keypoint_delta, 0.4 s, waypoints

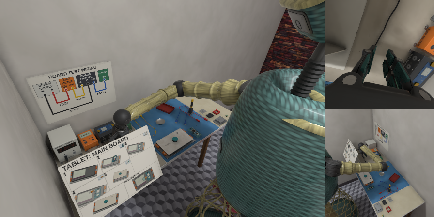R -224 773 673, -18 98 6, -73 -18 66, 29. Base. Camera 853, 3 59 81, 100 -4 0

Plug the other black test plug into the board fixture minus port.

R499528509558495493566513503 B500500500
